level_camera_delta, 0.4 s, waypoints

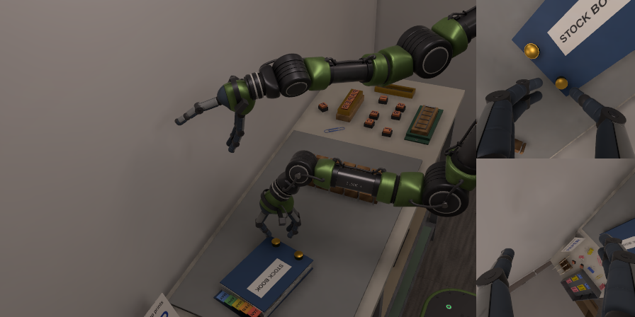R -147 762 1045, -68 73 -9, 71 69 18, 126, tips 0 -75 145, 12 74 147, -12 74 146. L 1 1143 1072, 1 100 1, -100 1 -4, 41, tips 0 30 146, 12 -28 146, -12 -28 146. Base. Camera 1243, -6 63 78, 100 10 0

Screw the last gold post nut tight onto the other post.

R501499500t500500500i500500500m500500500 L534448490506500515499t500499499m500500500 B500500500
